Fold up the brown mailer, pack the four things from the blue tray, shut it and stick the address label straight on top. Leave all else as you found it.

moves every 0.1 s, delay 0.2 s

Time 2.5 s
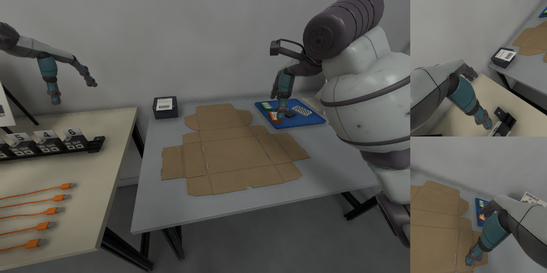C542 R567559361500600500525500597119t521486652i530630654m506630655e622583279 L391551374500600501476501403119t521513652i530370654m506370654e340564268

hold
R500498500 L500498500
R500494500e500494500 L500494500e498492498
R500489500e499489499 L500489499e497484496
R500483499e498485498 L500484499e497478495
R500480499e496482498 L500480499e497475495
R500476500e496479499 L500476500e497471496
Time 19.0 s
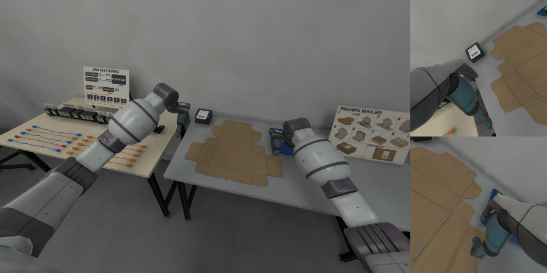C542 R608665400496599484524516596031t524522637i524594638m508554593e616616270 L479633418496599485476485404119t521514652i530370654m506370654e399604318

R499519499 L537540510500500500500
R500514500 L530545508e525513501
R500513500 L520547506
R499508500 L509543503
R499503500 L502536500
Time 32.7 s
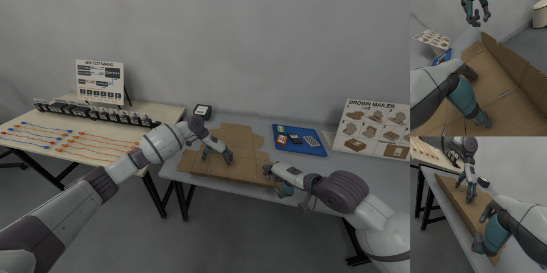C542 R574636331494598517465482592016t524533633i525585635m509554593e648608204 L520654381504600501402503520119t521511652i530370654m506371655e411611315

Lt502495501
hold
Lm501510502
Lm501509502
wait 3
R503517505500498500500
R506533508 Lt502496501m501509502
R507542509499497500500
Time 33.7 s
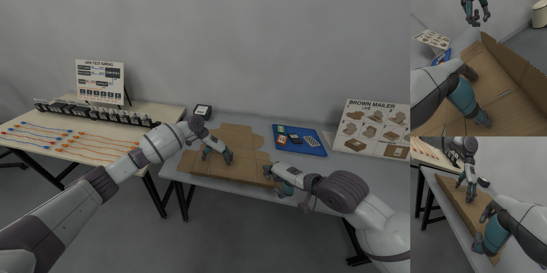C542 R574638332494598517464482592016t524533633i525585635m509554593e648608204 L520654381503600501402503521119t521510652i530370654m506370654e411611315

R508537511499497500500 Lm501508502
R512518521500497500500 Lt503495501
R514497534500496500500 Lt503495501
R508489544500492500500
R499491547500489500500
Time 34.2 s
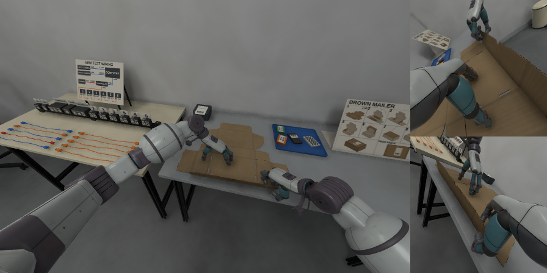C542 R579651339493599516460483590016t524533633i525585635m509554593e646610209 L520654381503600501402503521119t521510652i530370654m506371654e411611315

R487494543500487500500 Lm501507502
R476495536500486501500
R465496525500486501500
R459498514500487500500 Lm500507503
R456499501500487500500
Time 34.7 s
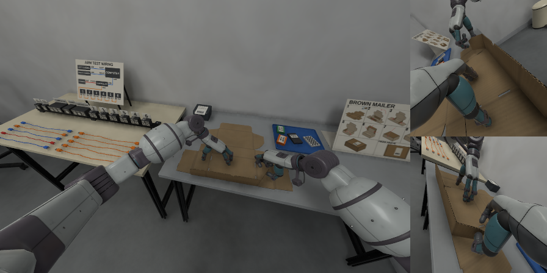C542 R571646360489598513439483578017t524532633i525585635m509554593e641611232 L520654381503600501402503521119t522510652i530370654m506370654e411611315

R457501489500488500500
R463504479500490500500 Lm500507502
R470507475500493501500
R483507483500496501500
R497503496499499500500 L499514498t501492503i500502501m500505501
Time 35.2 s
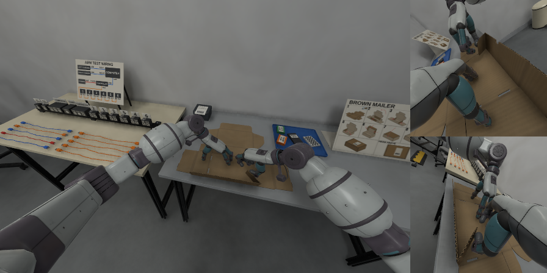C542 R552646355487599511426483565016t524532633i525585635m509554593e636615237 L520654381504600501402503521119t522509652i530370654m506370655e411611315

R515495514499503500500t500499501 L499504499t500490502i500505501m500506500
R529490526499507500500 L499491499t500487501i500508501m500508500
R540490522500511501500 L501474497499497503500t500489500i500509500m501511500
R544494510500513500500 L503461494500492502500t500493499i500509500m500510500
R545500494500514500500t500501500 L503461492500483501500t500493500i500509500m500510500
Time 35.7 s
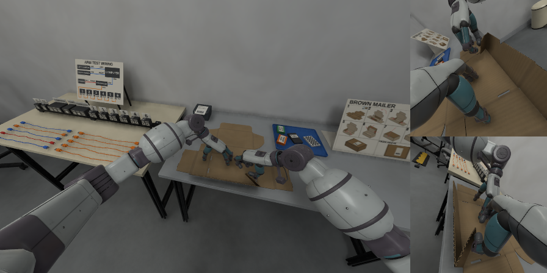C542 R557644357488599511429483568017t524531634i525585635m509554593e638612237 L519651379501600500402501520100t522499654i530378655m505377655e410609315

R542502487501512500500t501499500i500501500 L503468492500475501500t500491500i500510500m500511500
R537501495503501503500t501498500i500503500 L503475492500471500500t500489500i500511500m500511500
R534496509505490507500 L504477490500471500500t500490500i500511500m500511500
R531496518506485509500 L504481485500471500500t500491500i500511500m500511500
R529498522506484509500 L504485480500471500500t500492500i500511500m500511500
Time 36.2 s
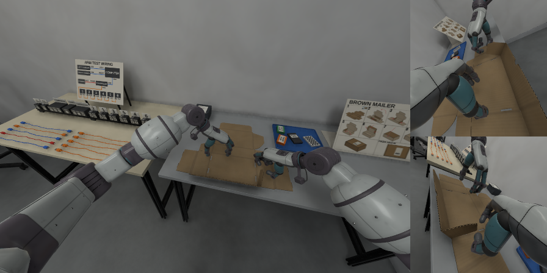C542 R578642357486598516439479576019t524530634i525586635m509554593e645607226 L521633376500600500402500482071t522485653i530394655m506394655e404608314

R524503525506483510500 L505491475500471500500t500492500i500511500m500511500
R521506529507484510500 L505496472500471500500t500492500i500511500m500511500
R516511531507484509500 L505501472500471500500t500497500i500505500m500506500
R514513532506484508500 L504504472500471500500t500497500i500504500m500504500
R512513533506484508500 L505505472500471501500t500500499
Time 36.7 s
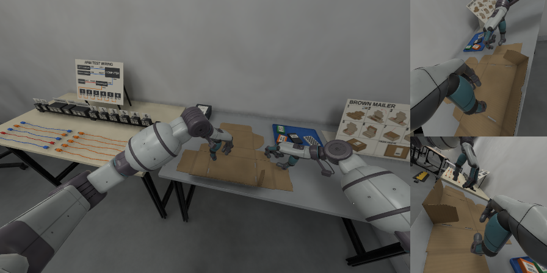C542 R591643371461590520425456549021t525530634i525587635m509554593e637611240 L523627363500600500429500430040t522473654i530412655m506412655e404615307

R512513532506484508500 L505505471500471501500t501488497i500510498m500505498
R510513531504488506500 L505505471500471501500t500499500i500501500m500501500
R509512528502493503500 L504505473500473502500t500498500i500502500m500501500
R505507517 L503504482500483502500t499504502i500496501m500498501
R502503506500499498500
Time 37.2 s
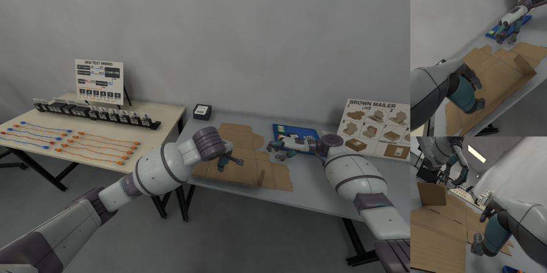C542 R596648385445581518423442527021t525530634i525587635m509554593e621607269 L525629349502600500469500405030t522468652i530417654m506415654e416627300

R500501500 Lt500501500
hold
hold
hold
hold
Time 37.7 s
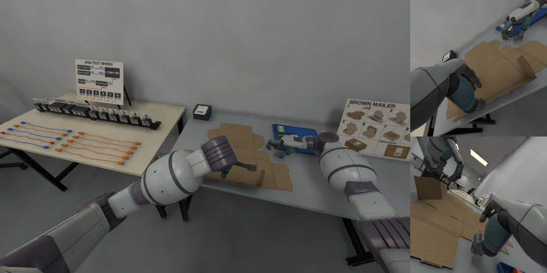C542 R597649388445582518422442525021t525530634i525587635m509554593e620605271 L525630346500600500479500402034t522470653i530415655m506414655e418628300

hold
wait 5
R500500499
R500499499
hold
hold
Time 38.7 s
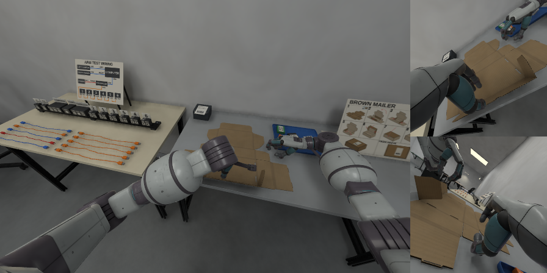C542 R597649388446582517422443525021t525530634i525587635m509554593e621606271 L525630346500600500479500402035t522470653i530415655m506414655e418628300

hold
L499526493
L498548489e483512476
L500547502e488508483
L504528521t500499500i500503500m500502500e498501498
R500501500 L504514521t500496500i500506500m500506500
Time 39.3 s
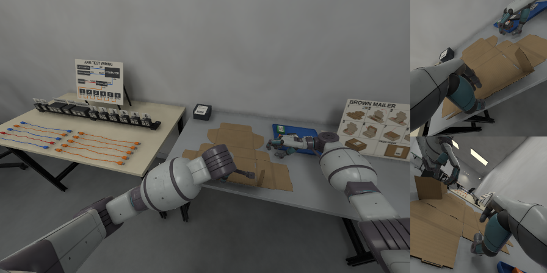C542 R597649388445582517422443525021t525530634i525587635m509554593e621606271 L525642344500600500478500402035t522470653i530415655m506414655e414631294

Lt500500501i500506500
Lt500501500i500506500m500506500
L500499499i500506500m500506500
Li500506500m500506500
Li500506500m500506500
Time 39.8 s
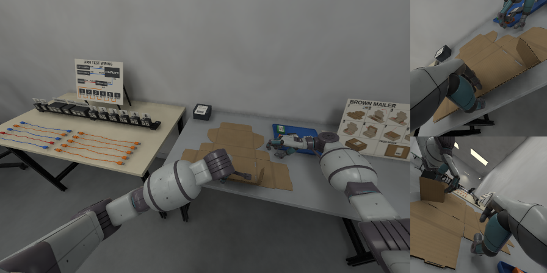C542 R597649388445582517422443525021t525530634i525587635m509554593e621606271 L526647350500600500479500402027t522469653i530422655m506421655e415631295

Li500506499m500506499
Li500506499m500506499
Li500506500m500505500
Lm500504500
Lt500498500i500502500m500501500
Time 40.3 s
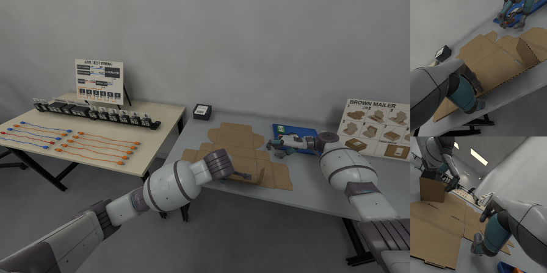C542 R597649388445582517422443525021t525530634i525587635m509554593e621606271 L526647350500600500479500402018t521470653i530432654m506431654e415631295

Lt500489499i500505498m500502499
Lt500496500i500501500m500501500
Lt500497500i500501500
Lt501488497i500508497m501504498
Lt503475492i499516493m501507496
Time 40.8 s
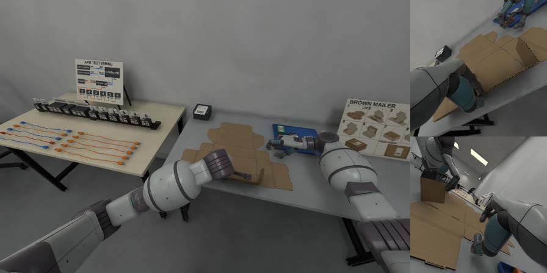C542 R597649388445582517422443525021t525530634i525587635m509554593e621606271 L526647350500600500479500402009t521464653i530436655m506434654e415631295

Lt503470489i499520490m501509495
Lt503475490
Lt503474491i499522490m500509497
hold
Lt503474490
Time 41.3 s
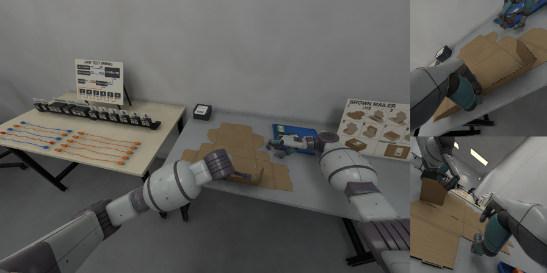C542 R597649388445582517422443525021t525530634i525587635m509554593e621606271 L526647351500600500479500402000t522457651i529438654m506438652e415631295

Lm501508496
L500500499
R499502500 L500488499
R498505501 L500475500
R498506501 L501467501
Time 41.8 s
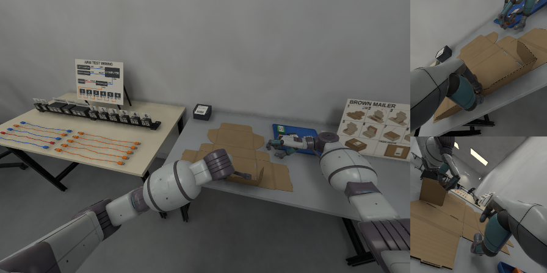C542 R597649388445582517422443525021t525530634i525587635m509554593e621606271 L526646350500600500479500402000t522457652i531439654m506439653e415630295

R498506500 L501466500e509490516
R498506500 L500466500e509489517
R496506501 L500468501e509490515
R487504502 L500480500
R479501504 Lm501509494
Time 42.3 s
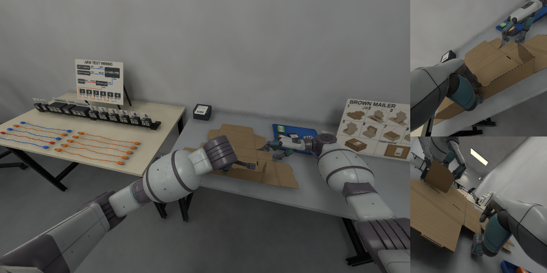C542 R596652388445582517422443525021t525530634i525587635m509554593e619607272 L526629350500600500479500402000t522456651i531439654m506438653e419626303

R474500505e495506500
R475499505e496505500 L500502500
R483500505500500500500 L500515500
R492501504500500499500 L500530500
R496499505t500500499 L500538500
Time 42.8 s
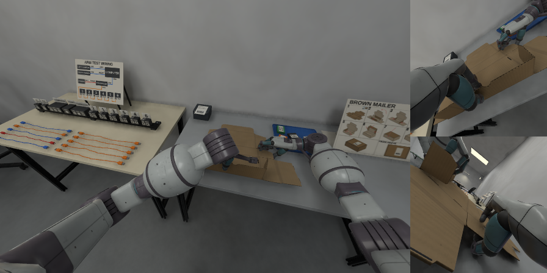C542 R585653391446582517422443525021t525530634i525587635m509554593e616609272 L526627350500600500479500402000t522456651i531439654m507438653e420626303

R497499505499500499500 L500538500e489508485
R497499505499500498500 L500538499e489507486
R496498504499500497500t499500500 L500535500e491507486
R492491504499500494500 L500523499e495505490
R487484504498500491500 L499512499t503473490i498519491m500506498
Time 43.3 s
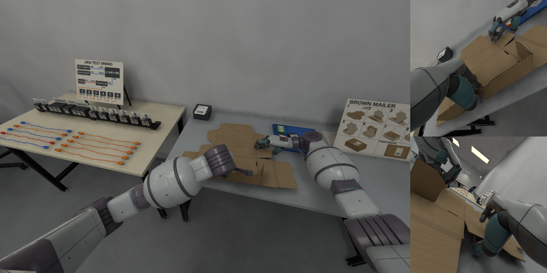C542 R583653393448584516420445526021t525529633i525587635m509554593e615608274 L526646350500600500479500402000t522457651i531439654m507439652e415631295

R482485505496500489500t500500499
R479488506496500488500
R476492507496500488500
R474495508496500488500
R473500507496500488500t500501500
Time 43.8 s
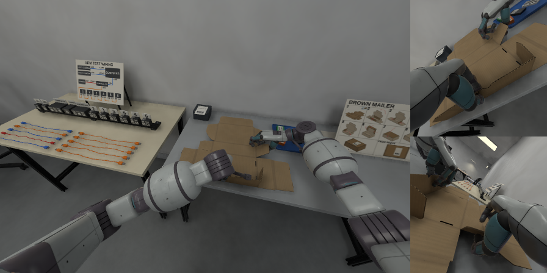C542 R575647395464592511412462528022t524528633i525587635m509554593e617604276 L527647351501600500479501402000t521459652i529442653m507441651e415631295

R470504506497500489500t502503499e494492512
R471509505498500493500e492496510
R473512505499500497500t505505498e489502507
R475517504t507505498
R477518503t508507497m500498499
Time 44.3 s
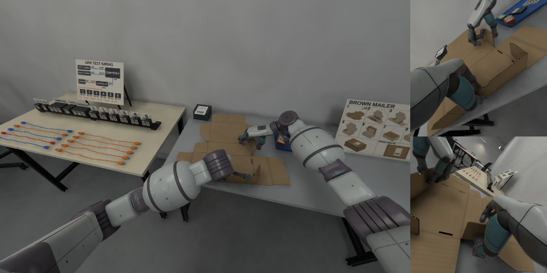C542 R563649399482598506406481529026t519525635i525587635m508556594e614600283 L526648351500600500479500402000t521460652i529442653m507444650e415631295

R485513501499501501500t510508496
R493506498t510509496
R506494495t511510496m500497500
R520481493t512511495m500497500
R536479491t509511495m500497500
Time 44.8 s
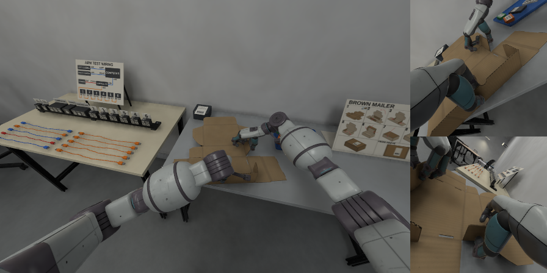C542 R559652400484599505406483528026t520525634i525587635m508556592e611601284 L526648350500600499479499402000t521461653i528442653m507445650e414631295

R547486490
R546486490t503508497
R540479490500502502500t501504498m500499501e525490485
R537480480502503505500t499501500m500501500e532498471
R539488466503505508500t495495503m500502500
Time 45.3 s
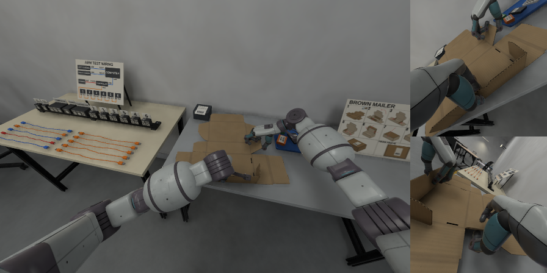C542 R578641395482598506406481530013t530536629i525587635m508552593e623597277 L526648351501600500479500402000t522461653i529442653m507444650e414631295

R540496457504506510500t495493504 L500508500500500501500
R539499456504506512500t496494503
R536506455504506512500
R533512454504506512500t499498501
R532517454504506511500t499499500e517513438
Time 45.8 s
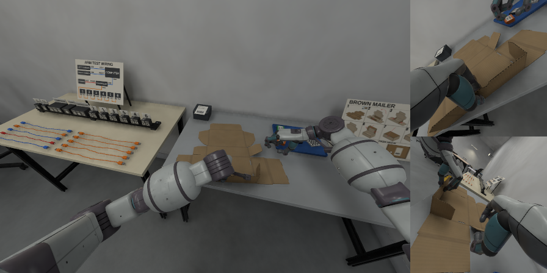C542 R597636376468594515414465536020t525530633i525587635m508554593e639604249 L526648351501600500479500402000t522461652i529442653m507444650e415631295

R530520455504506511500
R526518461503505510500
R519516470502504508500
R511509484
hold
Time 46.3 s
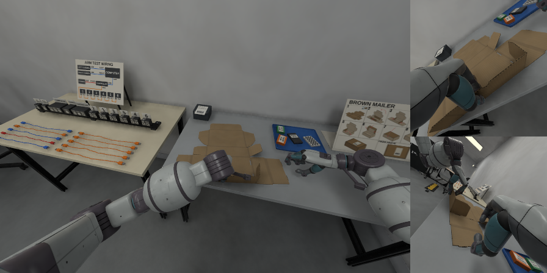C542 R611643352454585527426447542021t524529633i525587635m508554593e645610221 L526648351501600500479500402000t522461652i529442653m507444650e415631295

hold
hold
R501502501
hold
R501502501
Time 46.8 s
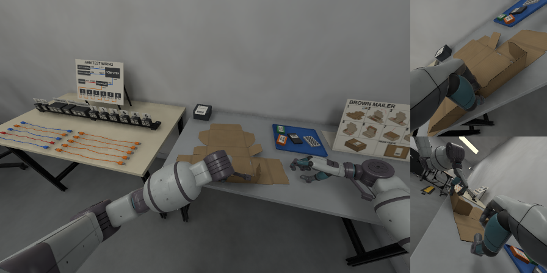C542 R612644350453584527427446542021t524529633i525587635m508554593e645610219 L526648351501600500479500402000t522461652i529442653m507444650e415631295

R501502502
R501502502
hold
hold
R494497523500497500500 L501503500
R488493544500493500500 L501498500
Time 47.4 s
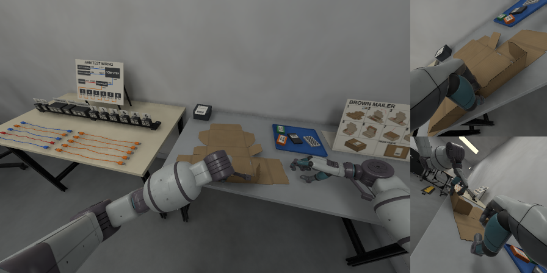C542 R613645351453584527427446542021t524529633i525587635m508554593e645610219 L526648351501600500479500402000t522461652i529442653m507444650e415631295

R483491556500491500500e480494570 L501498501500504500500
R482492555500492500500e478489570 L500498502500507500500
R477496550500492500500e474489566 L499499500500508500500
R472503545500493499500 L500499499500508500500
R471510537500496498500 L500500499500508500500
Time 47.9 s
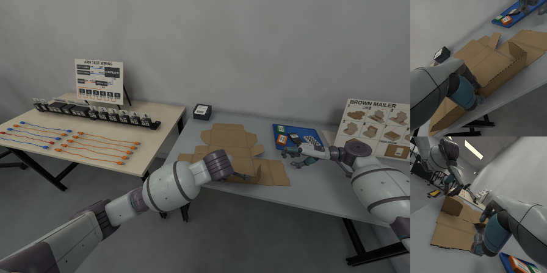C542 R604641375448583520423444531021t524529633i525587635m508554593e634608252 L526647350500600500472500404000t522460653i529442653m507443651e413630295

R473512528 L500501500499508500500
R483509515500500499500 L499506500499505500500
R494503505 L500509499
L500509499
hold
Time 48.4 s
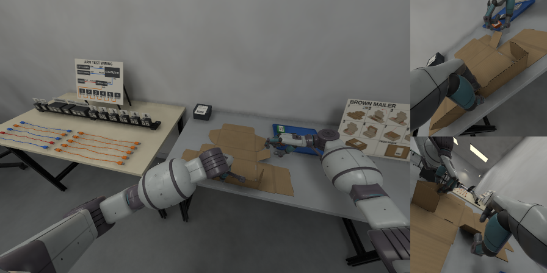C542 R593645388448584517421445528021t524529633i525587635m508554593e624606267 L527648350500600500463500407000t522460652i529442653m507443650e410628295

hold
hold
hold
hold
hold
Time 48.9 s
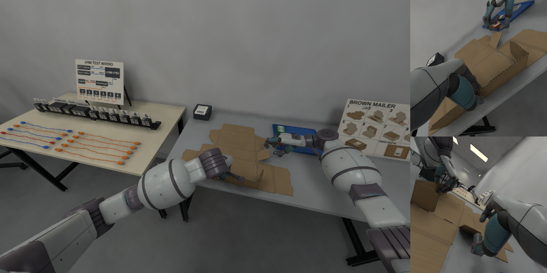C542 R594645388449584518421446528021t524529633i525587635m508554593e624606267 L526648351500600500463500407000t522460652i529442653m507444650e410628296

hold
R492507502 L500509500
R483514503500501500500
R478518504500502500500
R479514505
R477502506499501496500e499500500
R475489507497500491500
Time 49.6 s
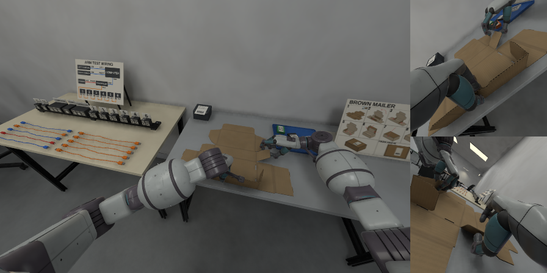C542 R587650389449584518421446529021t524529633i525587635m508554593e621610267 L526648351500600500463500407000t522460652i529442653m507444650e410628296

R476483507496500489500
R476488506496500489500
R476493507496500489500
R474497508496500489500
R474502508496500489500
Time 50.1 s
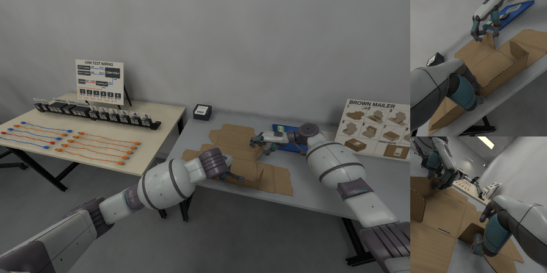C542 R574646392465593512413463533022t524529633i525587635m508554593e622606270 L526648351500600500463500407000t522460652i529442653m507444650e410628296

R475506508496500489500
R476510507497500492500
R477513506498500495500t500501500
R480517506499500497500e490501508
R484517506
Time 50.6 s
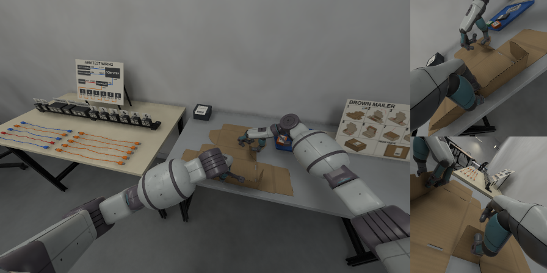C542 R562648395480598507408479534021t524529633i525587635m508554593e617603277 L526648351500600500463500407000t522460652i529442653m507444650e410628296

R490512503
R499503501
R514487498
R529476494
R543479491
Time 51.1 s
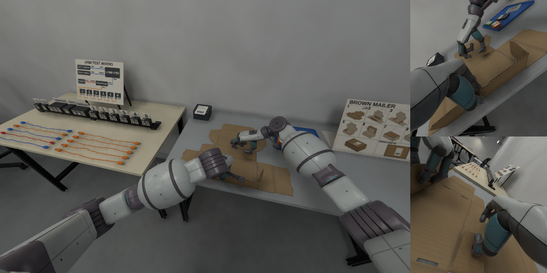C542 R557653396482598506408481534021t524530633i525587635m508554593e616603278 L526648351500600500463500407000t522460652i529442653m507444650e410628296

R548487489
R545485490t500499500
R537478490500500501500e522487487
R532481482501502504500e526494475
R532489470502504507500
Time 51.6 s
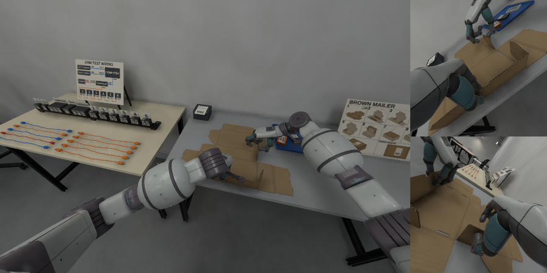C542 R578641391482598507408481534021t524529633i525587635m508554593e627598271 L526648351500600500463500407000t522460652i529442653m507444650e410628296

R532497463503505508500
R532496463504505509500 L500509500
R529502462504505509500
R528506461504505509500
R526511460503505510500
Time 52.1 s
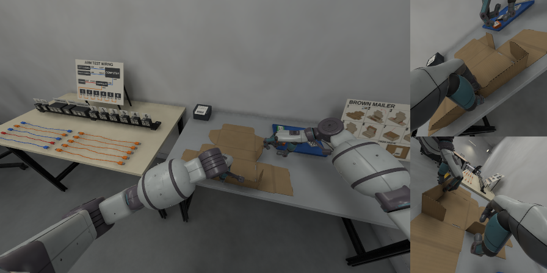C542 R596636372470594516415466540021t524529633i525587635m508554593e641602246 L526648351501600500463500407000t522460652i529442653m507444650e410628296

R525515460503505510500e513508447
R523518461504505509500e510507448
R521516463504505508500e507507451
R517515469503504508500e503507460
R514512476502503506500
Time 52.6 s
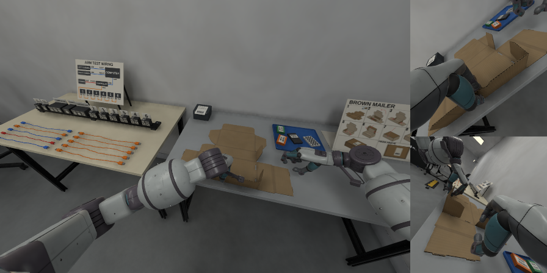C542 R607642351458587526425451545021t524529633i525587635m508554593e648607218 L526648351501600500463500407000t522460652i529442653m507444650e410628296

R508508487
hold
hold
R500501502
hold
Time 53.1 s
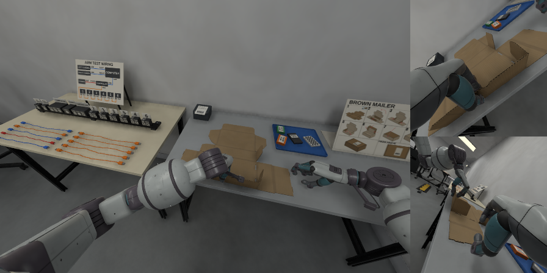C542 R611644345454584529429446545021t524529633i525587635m508554593e648608210 L526648351501600500463500407000t522460652i529442653m507444650e410628296

hold
R499510500 L500493500
R498519499 L500476501e503492512
R497523498500500501500 L501462501e506488517
R496519498 L500461500e507489517
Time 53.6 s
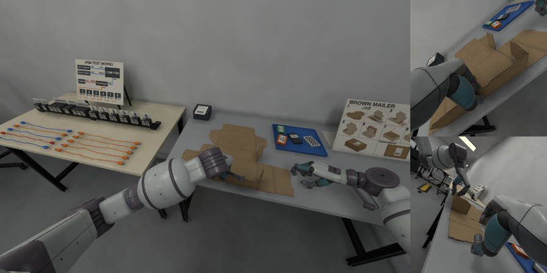C542 R610648344454584529429446545021t524529633i525587635m508554593e647609209 L526644350500600500463500407000t522460652i529442653m507443651e410627297

R487513500 L500476499
R478506504 L500495500
R472501507 L500515501t504471488m500505497
R473500506 L500530500
R483500503 L499539499
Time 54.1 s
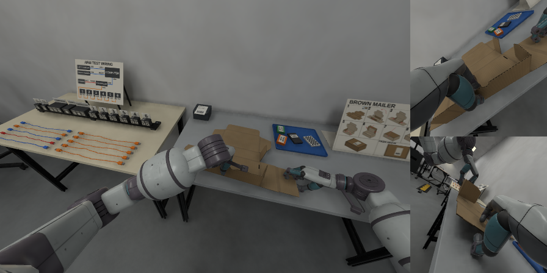C542 R601654346454584529429446545021t524529633i525587635m508554593e644613211 L526637350500600500463500407000t522459652i529442653m507442651e412625301

R494498502 L500537499
R497487509499500498500t500501500e506491509 L500523500
R493474516497500495500 L500509500
R485465516495500491500
R477465511493500489500
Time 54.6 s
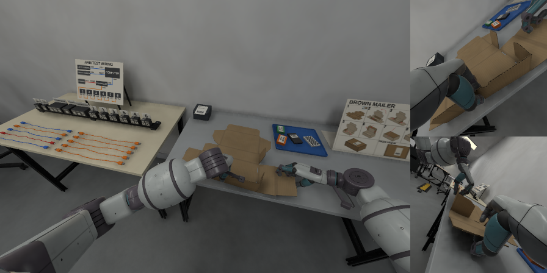C542 R596646351458587527427450547022t524529633i525587635m508554593e645611215 L526648351500600500463500407000t522459652i529442653m507442651e410629296

R472465509492500488500
R468469509492500488500 Lm500504498
R463474511493500488500
R460479511493500488500
R459485511493500490500
